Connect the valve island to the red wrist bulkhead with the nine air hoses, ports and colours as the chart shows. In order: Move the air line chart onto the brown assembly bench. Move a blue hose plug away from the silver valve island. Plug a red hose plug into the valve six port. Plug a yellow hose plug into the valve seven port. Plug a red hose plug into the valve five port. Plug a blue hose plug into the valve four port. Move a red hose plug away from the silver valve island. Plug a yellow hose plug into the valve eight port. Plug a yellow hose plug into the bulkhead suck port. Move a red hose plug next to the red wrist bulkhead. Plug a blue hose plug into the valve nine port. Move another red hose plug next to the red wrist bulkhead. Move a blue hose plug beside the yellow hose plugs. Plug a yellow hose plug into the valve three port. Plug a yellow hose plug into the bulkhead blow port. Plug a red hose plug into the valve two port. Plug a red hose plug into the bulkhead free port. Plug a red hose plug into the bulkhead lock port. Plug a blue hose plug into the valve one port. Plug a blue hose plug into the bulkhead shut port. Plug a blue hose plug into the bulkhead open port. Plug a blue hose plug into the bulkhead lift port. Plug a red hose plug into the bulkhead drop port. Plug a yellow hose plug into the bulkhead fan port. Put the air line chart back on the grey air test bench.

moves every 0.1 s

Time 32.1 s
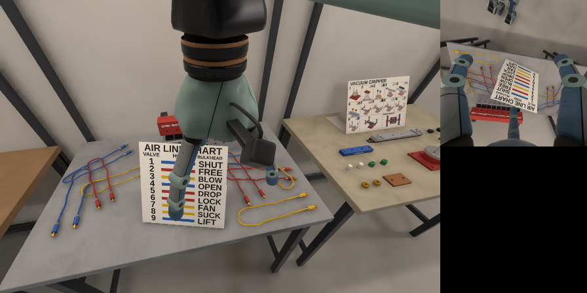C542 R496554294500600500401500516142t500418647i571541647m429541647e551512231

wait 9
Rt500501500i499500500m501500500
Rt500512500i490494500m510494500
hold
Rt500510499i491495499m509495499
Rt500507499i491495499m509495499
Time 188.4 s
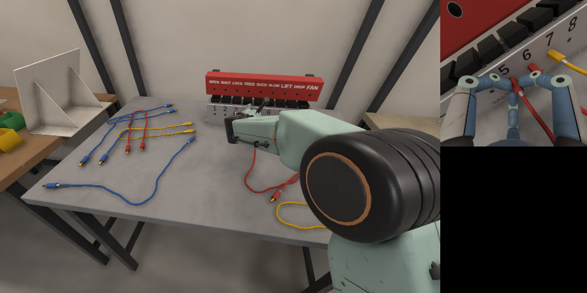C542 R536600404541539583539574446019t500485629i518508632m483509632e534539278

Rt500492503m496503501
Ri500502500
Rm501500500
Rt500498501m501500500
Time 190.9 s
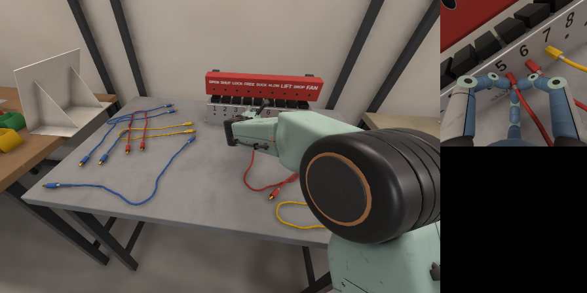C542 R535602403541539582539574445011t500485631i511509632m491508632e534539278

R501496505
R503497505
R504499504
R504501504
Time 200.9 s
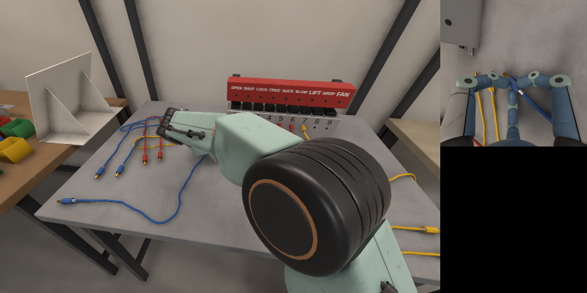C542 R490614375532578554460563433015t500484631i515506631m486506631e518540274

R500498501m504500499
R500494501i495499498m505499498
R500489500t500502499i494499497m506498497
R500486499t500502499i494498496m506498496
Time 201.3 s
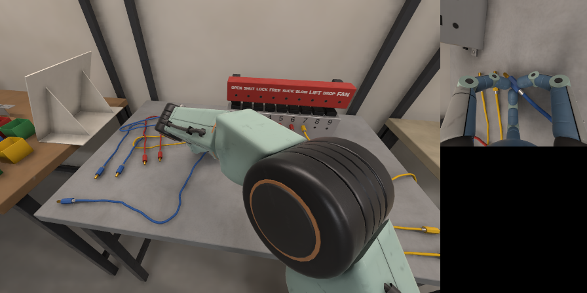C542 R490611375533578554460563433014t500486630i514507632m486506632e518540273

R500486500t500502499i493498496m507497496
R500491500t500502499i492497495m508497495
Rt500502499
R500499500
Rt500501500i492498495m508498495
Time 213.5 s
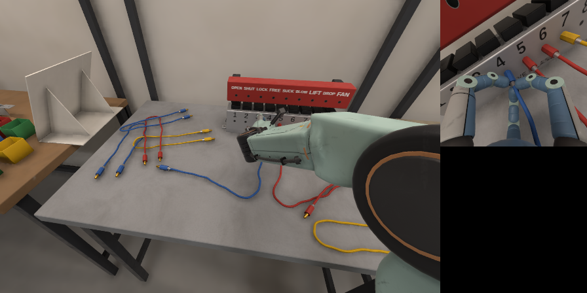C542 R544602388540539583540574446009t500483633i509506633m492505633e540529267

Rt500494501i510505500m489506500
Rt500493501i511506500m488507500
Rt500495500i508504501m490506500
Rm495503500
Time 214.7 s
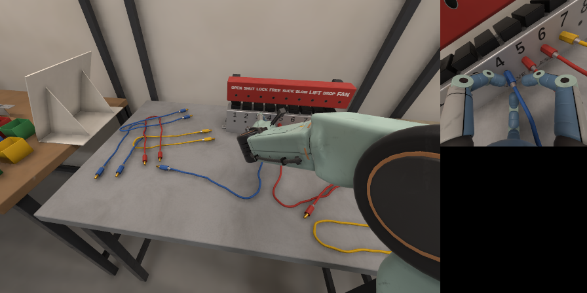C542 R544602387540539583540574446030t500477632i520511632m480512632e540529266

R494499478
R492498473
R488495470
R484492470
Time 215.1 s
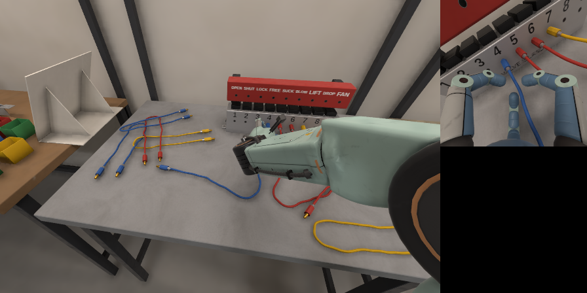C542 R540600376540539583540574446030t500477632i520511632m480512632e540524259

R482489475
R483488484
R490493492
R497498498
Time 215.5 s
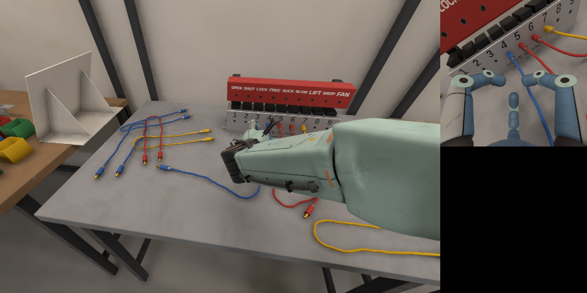C542 R534596368540539583540574446030t500477632i520511632m480512632e540521254

R500500500
hold
hold
R504502506501500500500t500501499i498499499m501499499
R509505514502500500500t500503499i495497498m504497498
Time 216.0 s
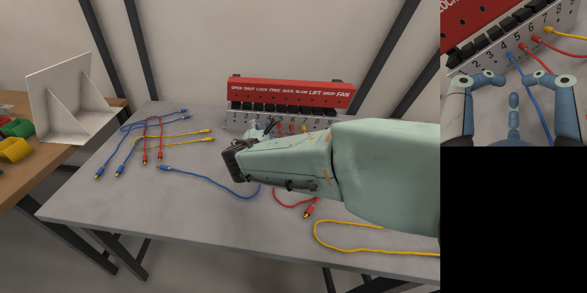C542 R535597370540538583540575446029t500478632i519511632m480512632e540521254

R515508522502499499500t500501500i498499499m501499500
R518510525503498499500t500503499i496498498m504498498
R516508522t500499501i502501501m499501501
R511506516501499500500
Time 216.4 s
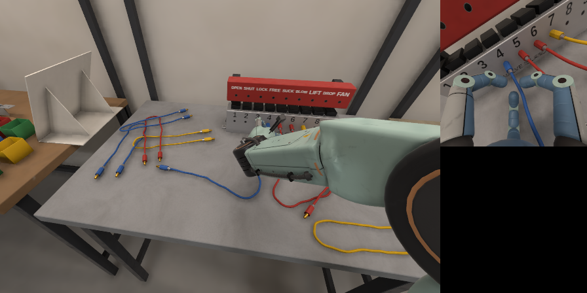C542 R542600380539536585541576449024t500479632i517510631m483510631e540525261

R506503508m498501502
hold
hold
hold
hold
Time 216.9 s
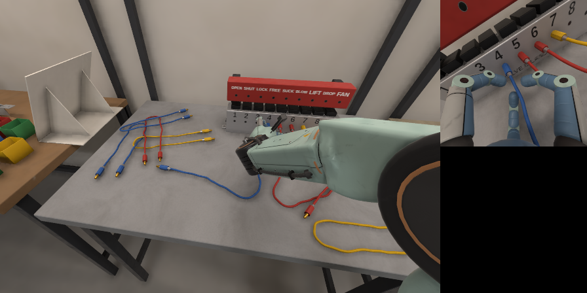C542 R542601381539535585541576450027t500478632i519511632m481511633e540526262

R503503513t500506500i496498500m504497500
R506505524
R505505519m504497500
R501501506t500504500i496498500m504498500
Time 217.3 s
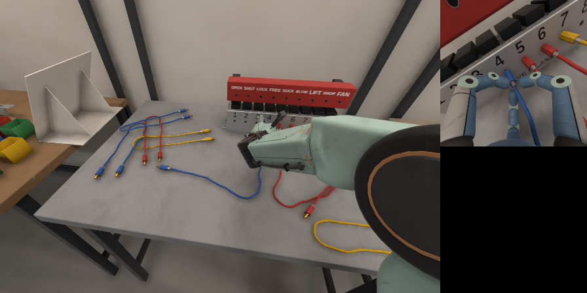C542 R544602388539535585541576450017t500485631i515509632m485508633e540529267

Ri496498500m504498500
R500500501t500503501m505498500
R500499503t500503501i496498500m505498500
R500498505t500503501i496498500m504497500
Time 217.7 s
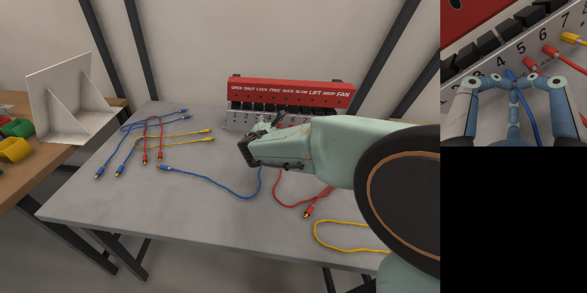C542 R544601388539535585541576450008t500490631i511507632m490506633e540529267

R502499508t500503502i496498501m504497500
R503500510t500502502i501500500m500499499
R504502512t500502502
R505504513t500502502
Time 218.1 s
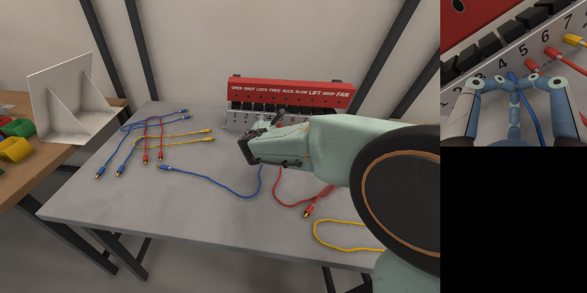C542 R544601390539535585541576450007t500495629i512509632m489509632e540530269

R504504512m499498500
R502504512t500500504i501498501m499498501
R501502511t500500504i501498501
R500501511t500497503i498495499m503496498
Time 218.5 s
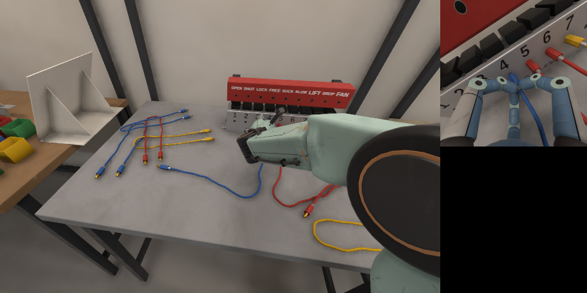C542 R544600391539535585541576450007t500499627i514511632m486509634e540530269

R501500510t500497503i497494498
R503500507i494495496m506497496
R504500505i493497496m506497496
R505501504t500495506i492497495m507497495
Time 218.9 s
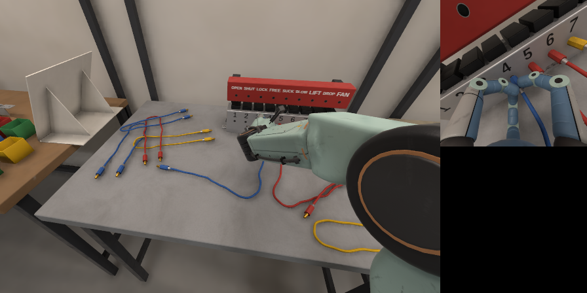C542 R544600392539535585541576450006t500501624i515507633m486506633e540530269

R506504503
R506505503t500496506i491497495m509497495
R504505504
R502504503t500498506i490497494m510497494
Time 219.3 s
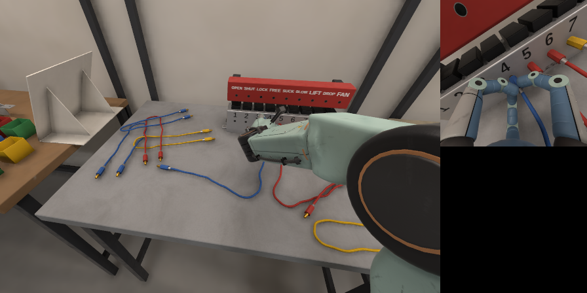C542 R544600392539535585541576450005t500500624i515506633m486505632e540530269

R502504500t500498505i489496493m511497493
R502504497
R501504495t500499504i488497492m512498493
R501504495t500501502i487497492m512499493
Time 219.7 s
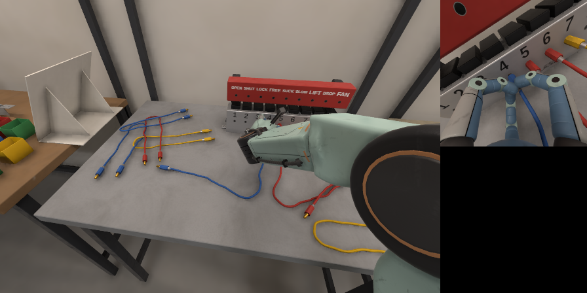C542 R544600390539535585542576450001t500499626i512502630m488500630e540530268

Rt500503500i487498492m513499493
R501503498t500502501i490500495m511500495
Rt500499503i493502497m508502497
Rt500497504i496503499m505504499
Rt500498504i495503499
Rt500499503m506503498
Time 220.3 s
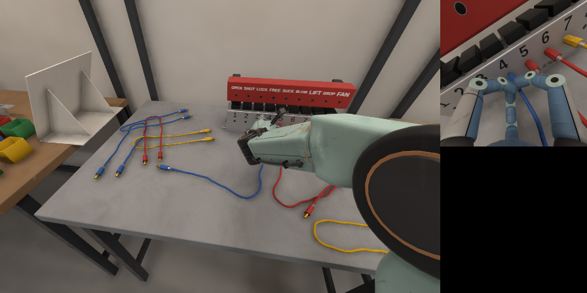C542 R544600389539535585541576450001t500499628i512502631m488501631e540529267

Ri494502498m507503497
R501503498m506503498
hold
R502503503i494502498
R504504508
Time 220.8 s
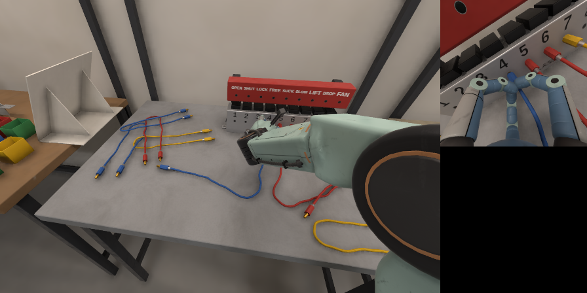C542 R544601389539535585541576450000t500500628i511504631m488502631e540529268

R505505511
R506507513
R505507512
R502506512
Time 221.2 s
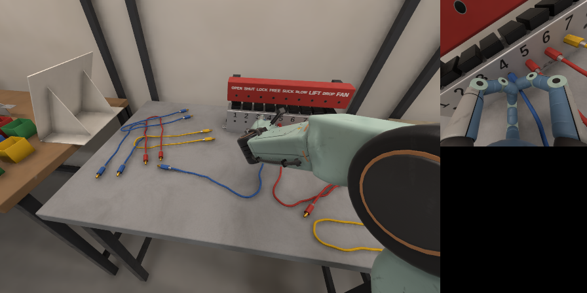C541 R544601391539535585541576450001t500501626i512505630m488504630e540530269

R501504512
R500502512
R501500512
R503498511
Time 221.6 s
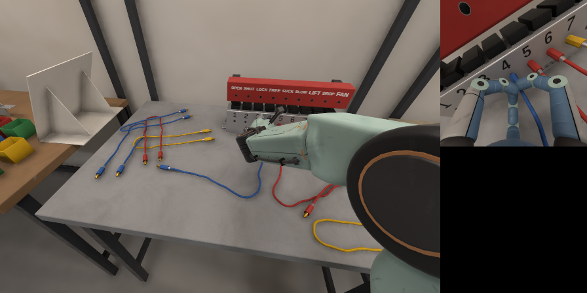C542 R543600391539535585541576449001t500501627i511506630m489505630e540530269

R506500510
R507503506m507499498
R507505505t500498502i495498500m508500497
R507507505t500499502i495498500m508500497
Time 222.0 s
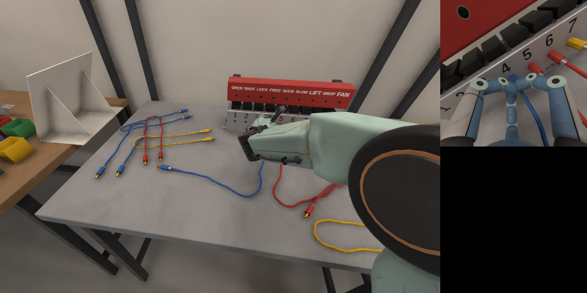C542 R545600392539535585541576450000t500500628i510504628m488502631e540530269

R505506505t500500501i494498499m509500496
R503505505t500499502i495499500m508501497
R502505502t500498503i497500501m506502498
R501505498
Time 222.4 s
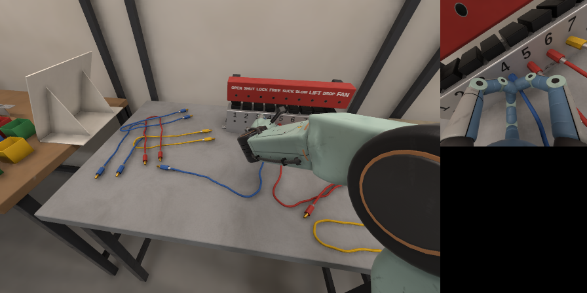C542 R544600391539535585541576450000t500499628i511504629m488501632e540530269

R502504496
R502504495i496500500
hold
hold
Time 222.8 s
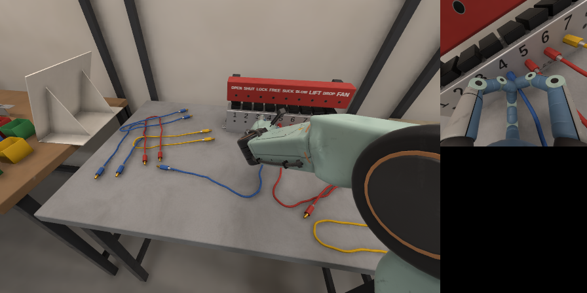C542 R544601389539535585541576450001t500498630i511503632m489503632e540529267

Rt500501501
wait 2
R502504500i498500499m503500499
R502505500t500499500i500499500m500499500
R502505500t500497500i502501500m498501500
Rt500496500i504503500m497503500
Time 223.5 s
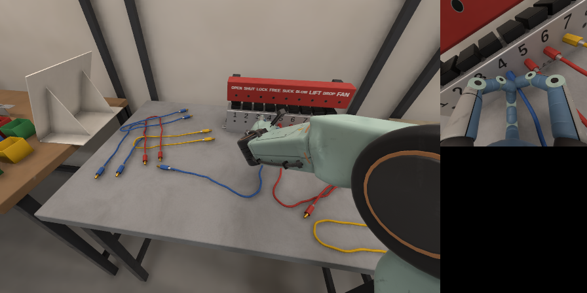C542 R544601389539535585541576450004t500496630i512503632m487502633e540530268

R501504500t500486502i508507500m492507500
R501503499t500479504i508507500m492507500
R500501499t500478504i505505500m495506500
R500500498t500484502
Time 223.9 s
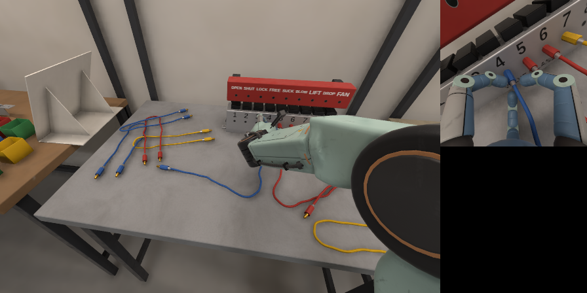C542 R544602389539535585541576450025t500480632i519509632m481509633e540530267

R500500497t500498500i501503501
R500500497t500505499
hold
Ri501502501
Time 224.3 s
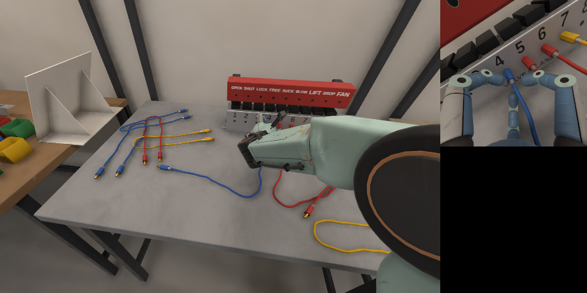C542 R544602388539535585542576450030t500476632i520511632m480511633e540529267

hold
Ri500502501
hold
hold
R500500499i500502500
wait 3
R500500499
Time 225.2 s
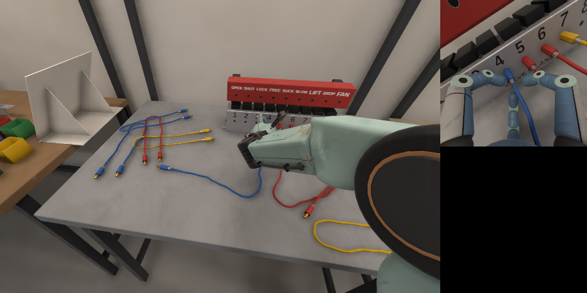C542 R544602387539535585542576450030t500477632i520512633m480511633e540529267

R499500493
R497500486
R495499478
R492498472i500499500
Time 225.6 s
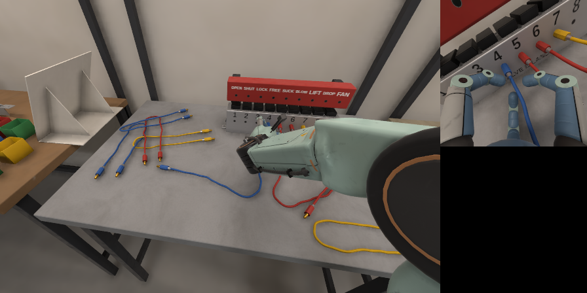C542 R543602382539535585541576450031t500477632i520513633m480511633e540527263

R488495469
R483492470
R482489477i500499500
R483488483
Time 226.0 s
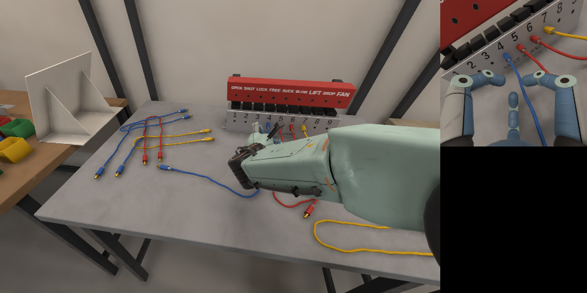C542 R537599370539535585542576450030t500477632i520512633m480511633e541522255

R490493491
hold
hold
hold
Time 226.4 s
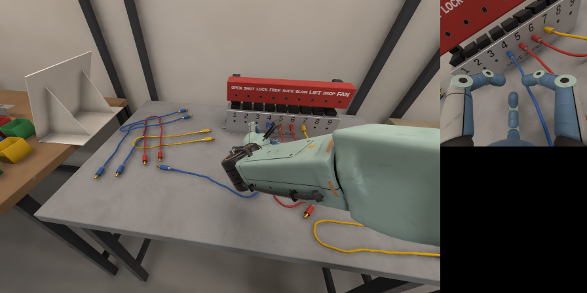C542 R534597367539535585541576450030t500477632i520512633m480511633e540521253

hold
R508505512
R517510524
R521511528
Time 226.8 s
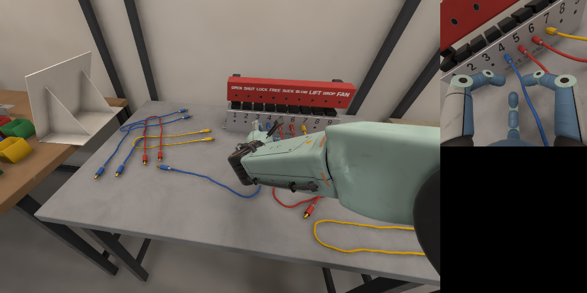C542 R538600374539536585541576449030t500477632i520512633m480511633e540523257

R519510526
R514508527
R509505529
R505502524
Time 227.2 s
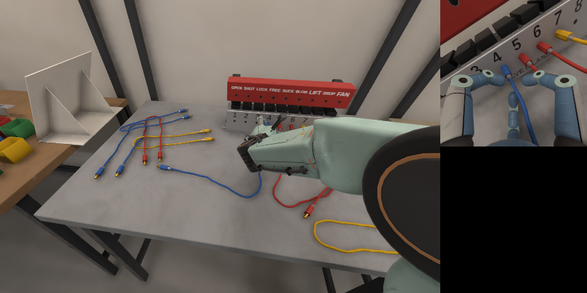C542 R544603386539536585541576449030t500477632i520512633m480511633e540528265

R503500517
R501500509
hold
hold
R501500501t500505500i496497500m505498500
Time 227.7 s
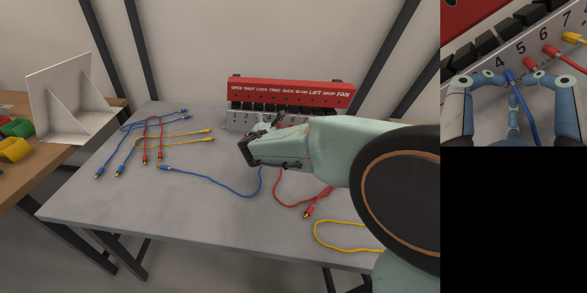C542 R545602389539535585541576449030t500477632i520512633m480511633e540530268

hold
Ri496497500
R500501501t500503501i495497500m504497500
Rt500503501i495497500m504497500
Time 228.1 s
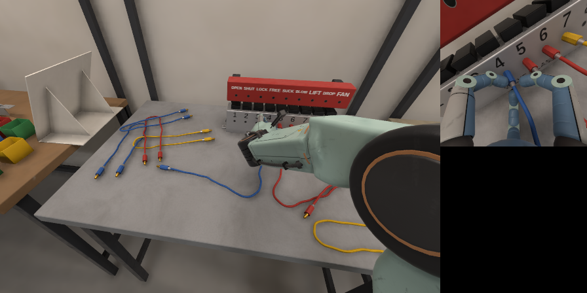C542 R545602389539535585541576450020t500482632i516509633m485509633e540530268

Rt500504500i495498500m504497500
Rt500498500i495497500m505498500
Rt500498499i495497499m505498500
Ri495497500m505498500
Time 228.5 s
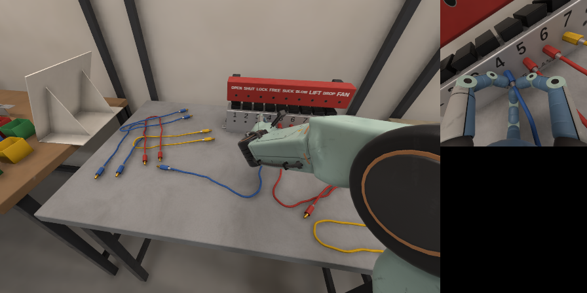C542 R545602389539535585541576450012t500482633i511506633m490506633e540530268

Ri499500500m505497500
Rt500505498i495498496m505497496
Rt500512494i485492488m513492488
Rt500516491i480489482m518489482
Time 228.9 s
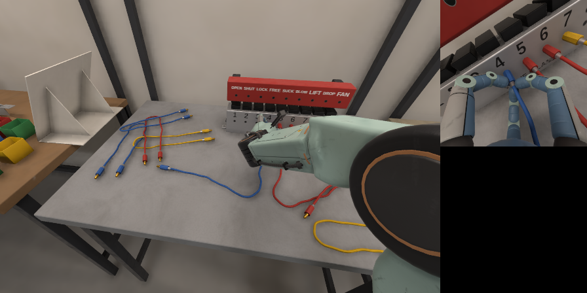C542 R545602389539535585541576450010t500482632i510506634m492505633e540530268

hold
hold
Rt500516490
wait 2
R501500502t500517489i478487479m521487479
R501500504t500519487i476485476m523486476
R501499507t500521485i474484472m525485472
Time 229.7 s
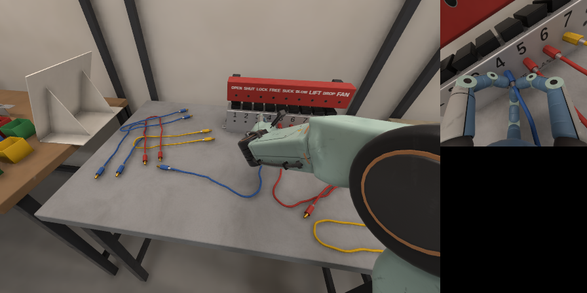C542 R545602389539535585541576450010t500483633i510507634m492506634e540530268

R501499509
R501499509m525484473
R501500507
R501500504
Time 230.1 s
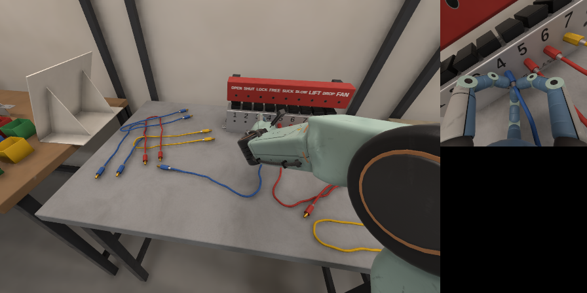C542 R544602390539535585541576450010t500484633i510508634m492507634e540530269

R500500501
R500500499
hold
Rt500518487i476485477m522485477
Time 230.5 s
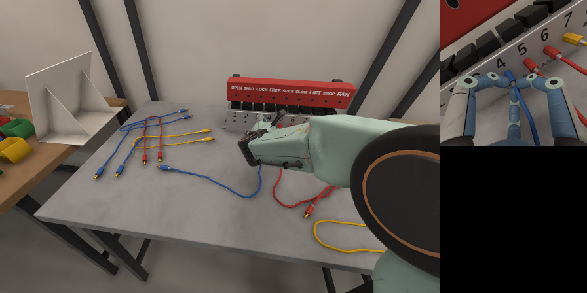C542 R544602389539535585541576450010t500484633i510507634m492506634e540530268

Rt500515490i479486481m520487481
hold
Rt500517489i478486478m519487481
Rt500518487i476485475m521486478
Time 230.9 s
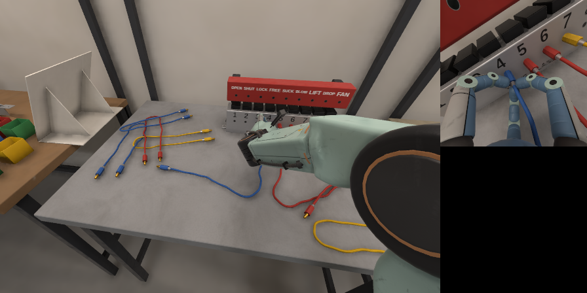C542 R544602389539535585541576450008t500484633i509507635m494505633e540530268

Rt500520485i474484472m523485475
Rt500521484i473483470m524485473
R499501498
R499501497
R500502497
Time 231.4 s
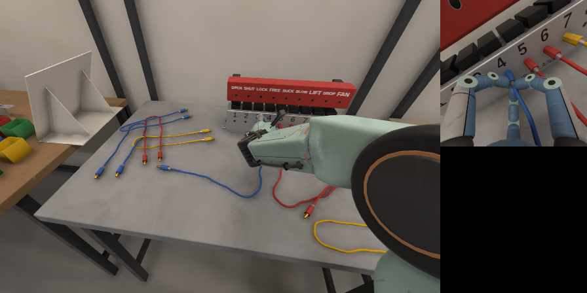C542 R544602389539535586542576450007t500484633i508506634m493504633e540530267

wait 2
Rt500520486i477486476m522487477
Rt500510493i490493488m510495489
Rt500498499i506502497m493504498
Rt500493501i512506499m487508500
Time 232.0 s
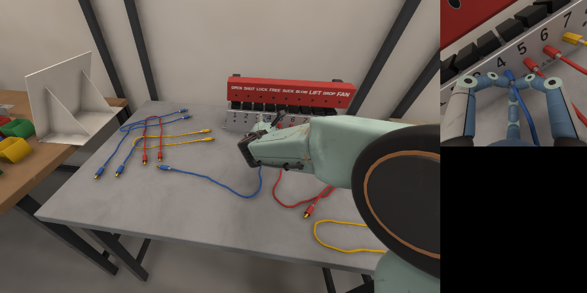C542 R544602389538535586542576450008t500483633i508506633m492504632e540530267

Rt500493500i514507499m486509500
Rt500494499i510505501m490506501
R500499500t500499499i504502501m496502501
Rm500500501
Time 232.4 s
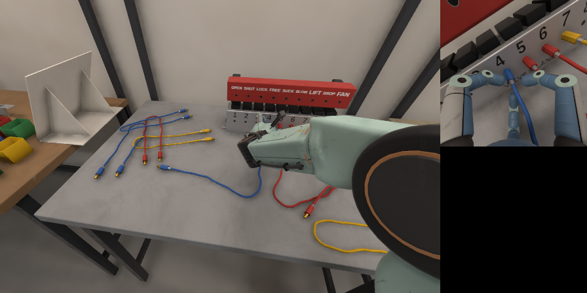C542 R544602388539535585541576450031t500476633i520511632m480512632e540529267

Rm501499500
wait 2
Ri500501500
R500500496
R499500490
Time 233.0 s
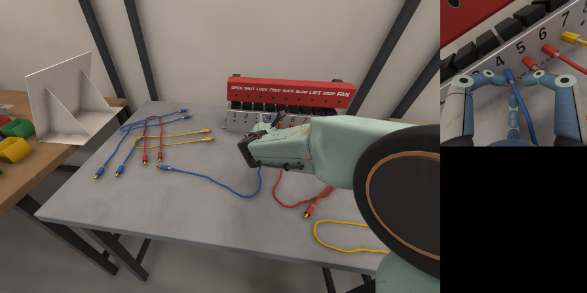C542 R544602387539535585541576450030t500477633i520512633m480511633e540529267

R496499482
R493499475
R490496470
R486493469i500499500
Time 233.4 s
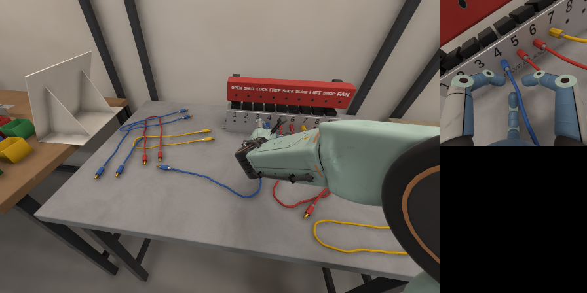C542 R541601377539535585542576450030t500477633i520512633m480511633e540525260

R483490473
R481488479
R486490487
R494496495
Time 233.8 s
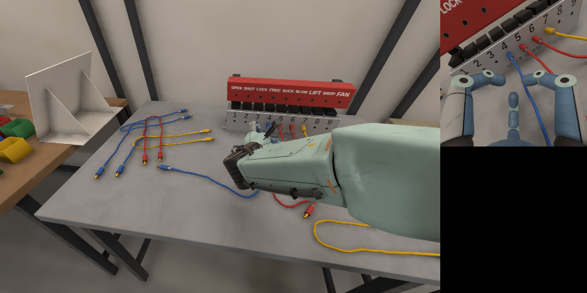C542 R534597368539535585542576450030t500477633i520511633m480511633e540521254

hold
R500500501
hold
hold
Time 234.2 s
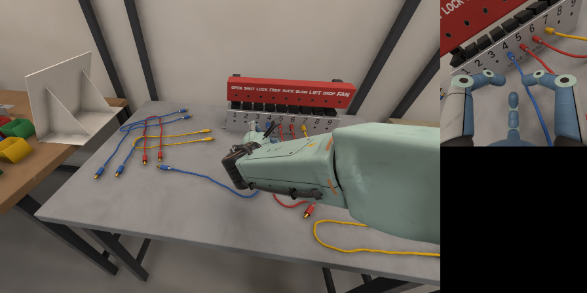C542 R534596368539535585541576450030t500477633i520511633m480511633e540521253

R503499496501504504500i499500500m501500500
R506499491502508509500t500503498i496498498m504498498
R509498487503512513500t500501500i499500500m501500500
R511497485504516516500
